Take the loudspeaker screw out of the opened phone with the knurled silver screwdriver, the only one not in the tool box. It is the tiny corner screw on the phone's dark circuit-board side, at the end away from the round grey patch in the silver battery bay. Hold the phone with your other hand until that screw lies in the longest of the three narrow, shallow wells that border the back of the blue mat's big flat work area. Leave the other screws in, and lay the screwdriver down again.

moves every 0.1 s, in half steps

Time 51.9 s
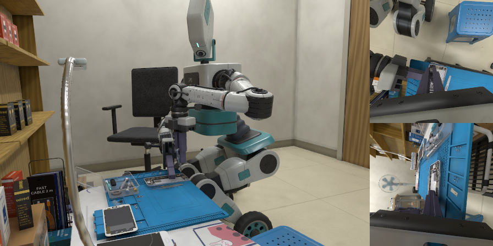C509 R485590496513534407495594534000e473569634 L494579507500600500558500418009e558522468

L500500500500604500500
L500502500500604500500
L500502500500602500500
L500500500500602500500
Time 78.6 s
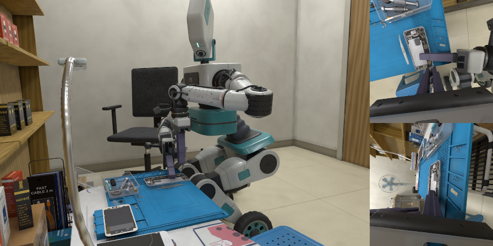C509 R485590496513534407495594534000e473568634 L494580507500600500484500599009e557521468

L500500500501602502500
L500500500501596502500
L500500500500560500500
L500502500
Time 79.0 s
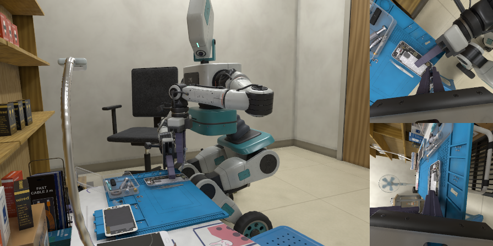C509 R485590496513534407495594534000e473568634 L494580507500600500538500592009e558520468

L500502500500504500500
L500504500
hold
L500502500
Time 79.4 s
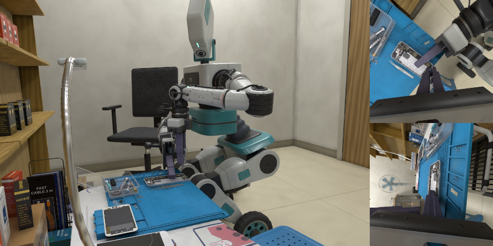C509 R485590496513534407495594534000e473568634 L494580507500600500539500592009e558520468

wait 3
L500502500
L500504500
L500506500
hold
